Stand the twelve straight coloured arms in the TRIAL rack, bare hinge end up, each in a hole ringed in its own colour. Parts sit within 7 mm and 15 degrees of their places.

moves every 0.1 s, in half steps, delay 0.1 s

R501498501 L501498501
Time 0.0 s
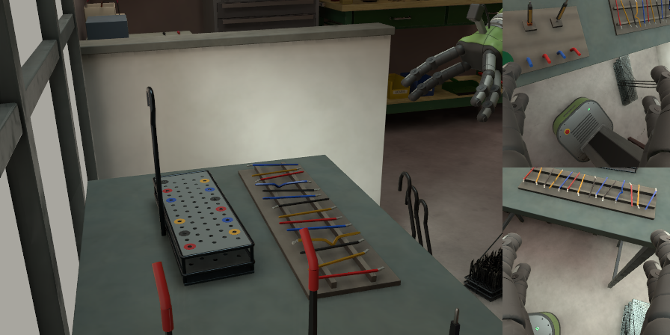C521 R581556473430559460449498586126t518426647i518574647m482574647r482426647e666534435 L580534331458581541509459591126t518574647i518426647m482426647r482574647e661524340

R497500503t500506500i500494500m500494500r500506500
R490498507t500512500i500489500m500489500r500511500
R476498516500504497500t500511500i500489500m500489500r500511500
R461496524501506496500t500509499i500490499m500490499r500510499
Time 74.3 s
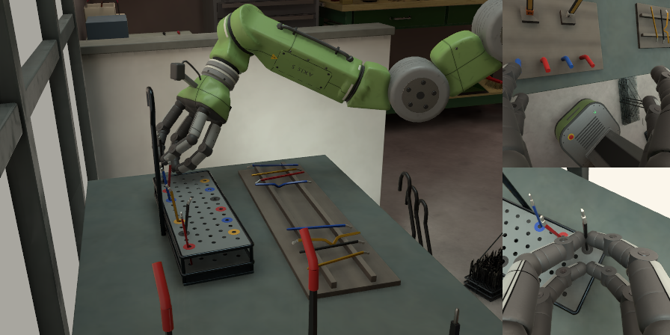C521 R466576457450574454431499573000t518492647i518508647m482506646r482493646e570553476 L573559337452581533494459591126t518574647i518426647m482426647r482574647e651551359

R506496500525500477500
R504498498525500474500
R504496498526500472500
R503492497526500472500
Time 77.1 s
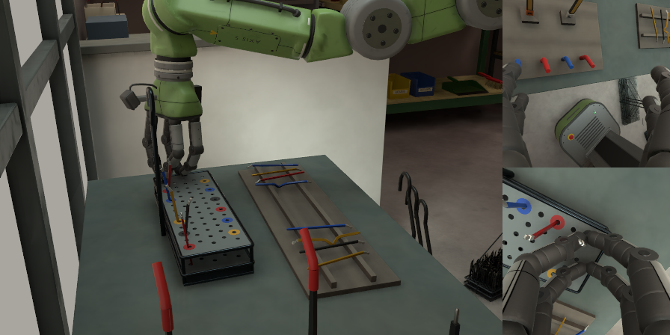C521 R466579456492599493431499572000t518493647i518508647m482506647r482493646e548523465 L573559337452581533494459591126t518574647i518426647m482426647r482574647e651551359

R506498500t500497500i500501500m500502500r500498500
Rt500497500i500502500m500503500r500497500
Rt500495500i500506500m500506500r500494500
Ri500505499m500506500r500495500
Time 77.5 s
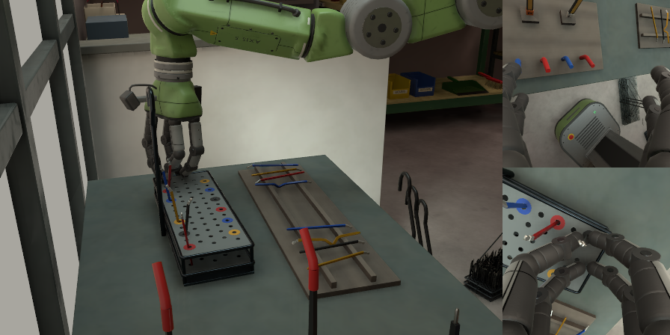C521 R466579456492599493431499572005t518490647i518510647m482508647r482491647e548524465 L573559337452581533494459591126t518574647i518426647m482426647r482574647e651551359

hold
Ri500501500m500504500
Rm500502500
R510492504499502501500
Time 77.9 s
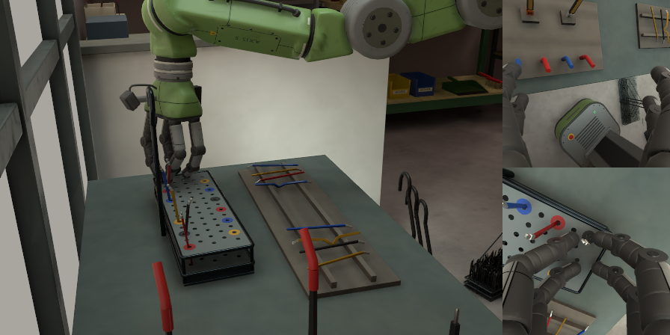C521 R466579456492599493431499572013t518486647i518515646m482514647r482486647e548524465 L573559337452581533494459591126t518574647i518426647m482426647r482574647e651551359

R517486508499504504500
R530478509497508509500
R543474504495516514500t500503500i500497500m500498500r500503500
R549476486488530524500t500506500i500494500m500495500r500505500
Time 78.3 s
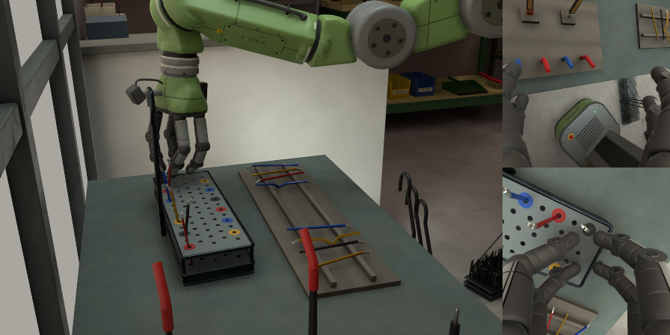C521 R468577457489599493433498574013t518486647i518515647m482515646r482486647e552529466 L573559337452581533494459591126t518574647i518426647m482426647r482574647e651551359

R547484467480540533500r500505500
R531494452476542535500t500506500i500494500m500495500r500505500
R514500450476538532500t500505500i500494500m500495500r500505500
R497502462481528523500m500495500r500505500
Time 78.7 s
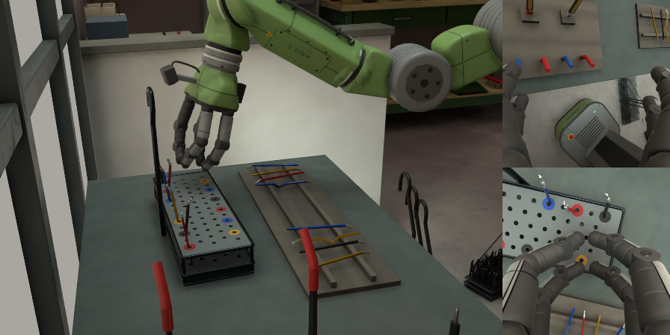C521 R476573452466593487454496589001t518492647i518509647m482510647r482491647e568547465 L573559337452581533494459591126t518574647i518426647m482426647r482574647e651551359

R492504479488516516500t500502499i500497498m500498499r500502499
R488502492t500505498i500493497m500495498r500505498
R487500496497502503500
R487496499
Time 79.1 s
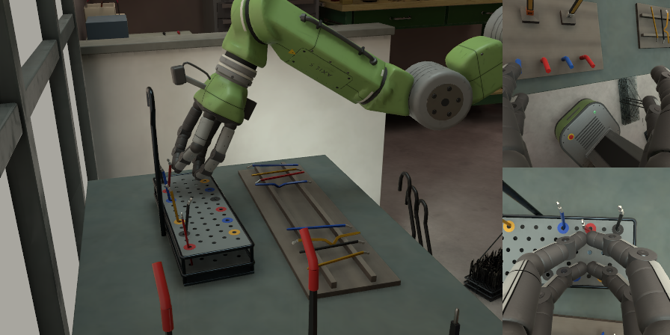C521 R474574446453587484467500594000t518494647i518507647m482507646r482494647e573552464 L573559337452581533494459591126t518574647i518426647m482426647r482574647e651551359

R489496500
R490498502
R490498502
hold
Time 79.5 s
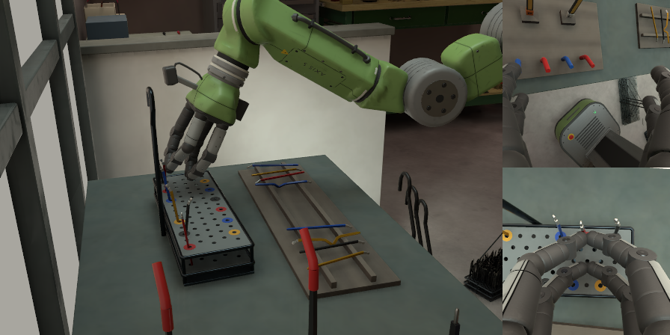C521 R471574446453587483467500594000t518495647i518507647m482507646r482494647e571551464 L573559337452581533494459591126t518574647i518426647m482426647r482574647e651551359

Rt500504498
Ri500494497
Rt500503498
R506498500
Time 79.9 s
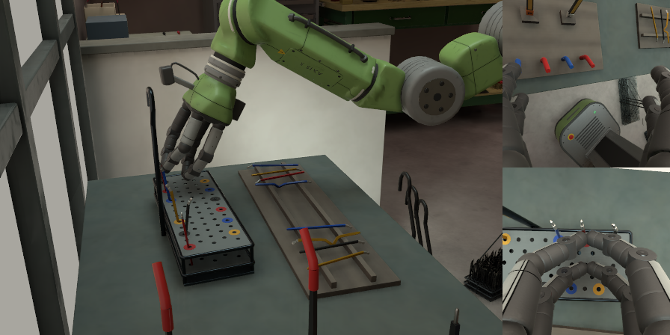C521 R470574446453586483467500594000t518495647i518507647m482507646r482494647e570550464 L573559337452581533494459591126t518574647i518426647m482426647r482574647e651551359

R520496497i500495498
R536496488e520522494
R555494456
R566496424500498503500
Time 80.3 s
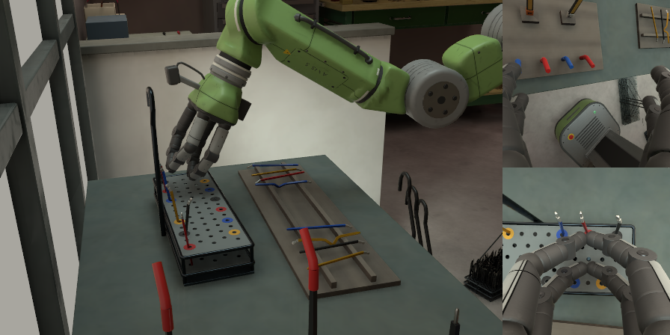C521 R473574445452586483467500594000t518494647i518507647m482507646r482494647e573552464 L573559337452581533494459591126t518574647i518426647m482426647r482574647e651551359

R559496402499498504500
R548500391499496504500
R532502390499496504500t500503498i500496498
R517502398499496504500
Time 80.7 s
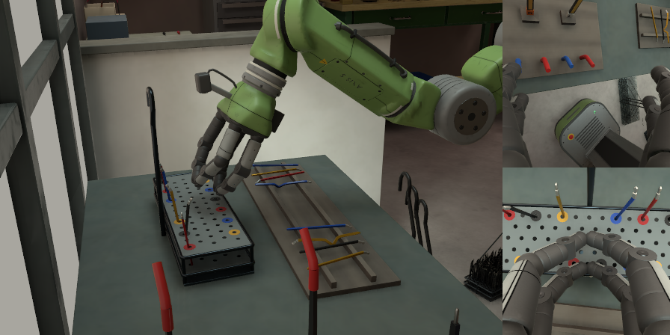C521 R485574427451585482466500594000t518494647i518507647m482507646r482494647e581557457 L573559337452581533494459591126t518574647i518426647m482426647r482574647e651551359

R503502426
R492500456499498501500
R485500481t500502499
R483498495m500496498
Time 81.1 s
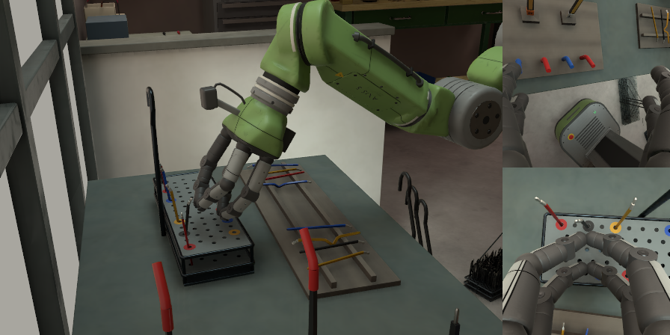C521 R486574411449584481464499593000t518494646i518507647m482507646r482494647e581556450 L573559337452581533494459591126t518574647i518426647m482426647r482574647e651551359

R484496499
R486498500
R489498500
R490498502
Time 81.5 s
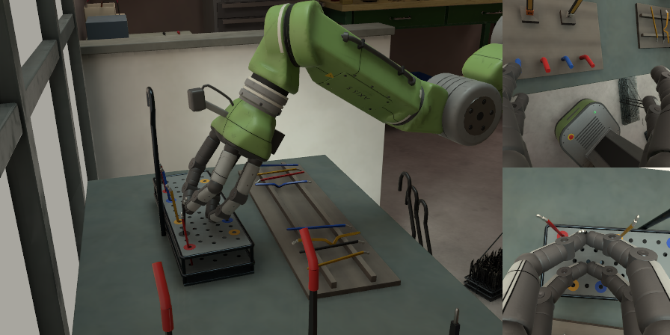C521 R482574410449584481464500593000t518494646i518507646m482507646r482494647e578554450 L573559337452581533494459591126t518574647i518426647m482426647r482574647e651551359

Rm500497499
hold
hold
R510492504503494503500
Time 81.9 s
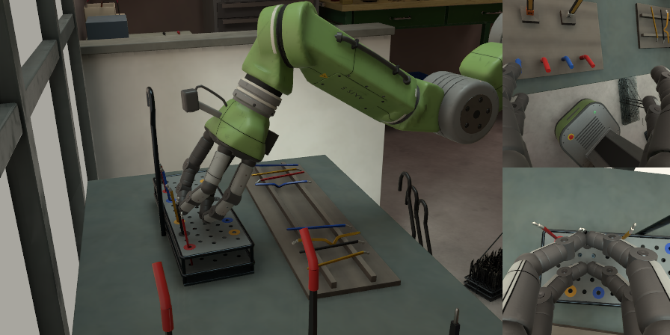C521 R480575410449584481464500593000t518494646i518507646m482507646r482494647e577554450 L573559337452581533494459591126t518574647i518426647m482426647r482574647e651551359

R521486506507486504500i500497499
R538482506514476508500t500500499i500499499m500499499r500501499
R553480505522462512500t500495500i500504500m500503500r500496500
R560482507536438520500t500492500i500507500m500505500r500494500
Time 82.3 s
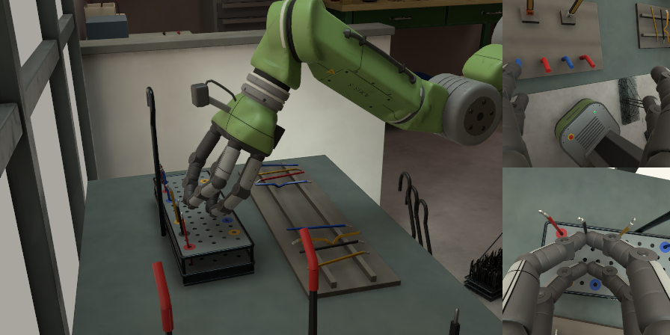C521 R484572411449583480456494589000t518493646i518507647m482507646r482494647e580555450 L573559337452581533494459591126t518574647i518426647m482426647r482574647e651551359

R558484508549418527500r500494500
R554488504558406529500t500497500
R552492500562404531500i500501500
R552494494563404532500t500501500
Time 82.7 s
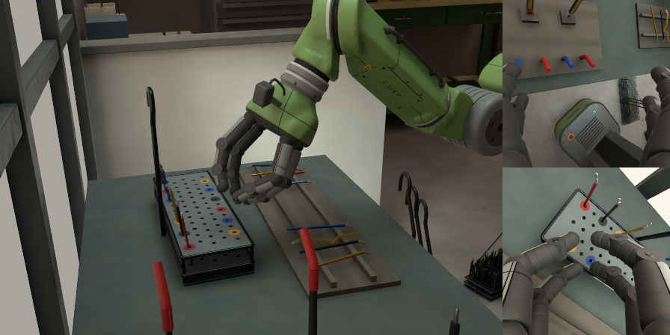C521 R495569412445581478422461549011t518486646i518513647m482512646r482488646e589561453 L573559337452581533494459591126t518574647i518426647m482426647r482574647e651551359

R553494490562406533500
R553496484563408535500
R553498481565408536500i500499500r500501500
R554502477566408535500t500501500
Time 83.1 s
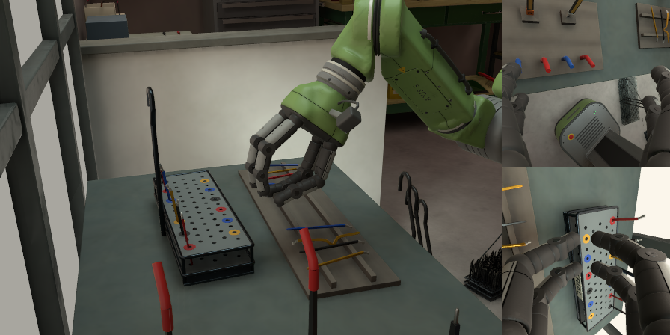C521 R506568410442577475428437472010t518487646i518513647m482512647r482487646e598565455 L573559337452581533494459591126t518574647i518426647m482426647r482574647e651551359

R556506476568410536500i500499500
R559514473569412537500
R557520471569412537500
R553528473565418536500
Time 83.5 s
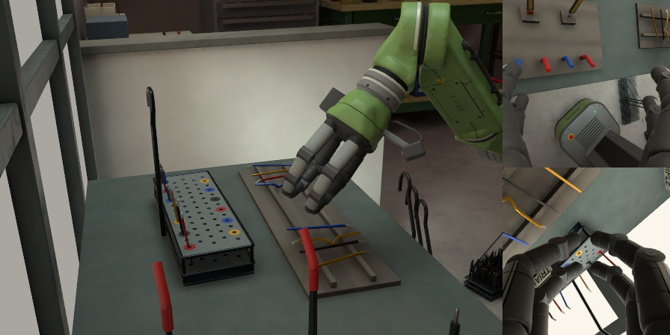C521 R517570405438574473482453414009t518488646i518512646m482512647r482488646e607569457 L573559337452581533494459591126t518574647i518426647m482426647r482574647e651551359

R545534476559426534500
R531530485545446525500
R515520492529468516500
R506510497513484507500
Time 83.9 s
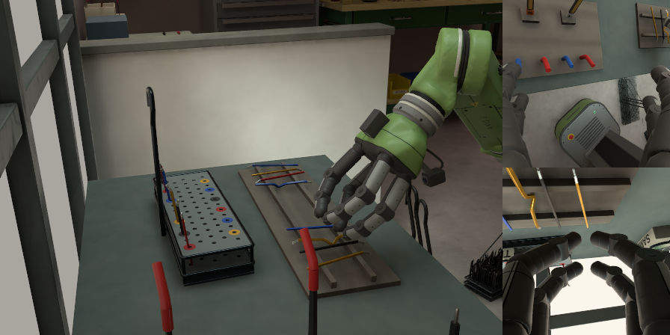C521 R526576400436571471536494407008t518488646i518512646m482512647r482488646e615573461 L573559337452581533494459591126t518574647i518426647m482426647r482574647e651551359

R501504499503494503500
hold
hold
hold
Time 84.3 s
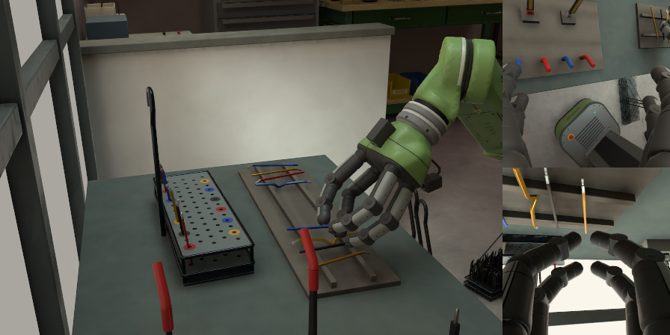C521 R526577400436570470542500409008t518488646i518512646m482512647r482488646e617573462 L573559337452581533494459591126t518574647i518426647m482426647r482574647e651551359

hold
R500498503
hold
hold
R501500501
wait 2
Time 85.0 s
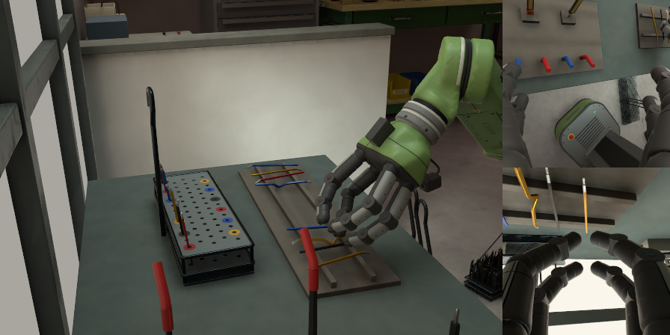C521 R526577400436570470542500409008t518488646i518512646m482512647r482488646e617573462 L573559337452581533494459591126t518574647i518426647m482426647r482574647e651551359

R500514500
R501528499
R503532500501498499500
R501526501
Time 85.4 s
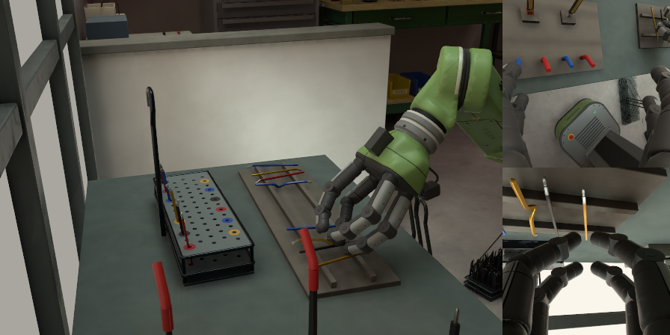C521 R526581400436570470542500409008t518488646i518512646m482512647r482488646e617574462 L573559337452581533494459591126t518574647i518426647m482426647r482574647e651551359

R501518501500500500500
R501510501
R503506500
R501504501
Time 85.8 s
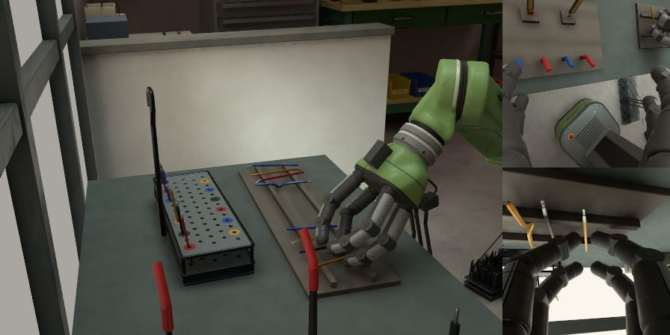C521 R526585400436571470543500409008t518488646i518512646m482512647r482488646e619574464 L573559337452581533494459591126t518574647i518426647m482426647r482574647e651551359

R501502501
R501500501
Rt500502500i500498500m500497500r500502500
Rt500504500i500495500m500495500r500504500
Rr500505500
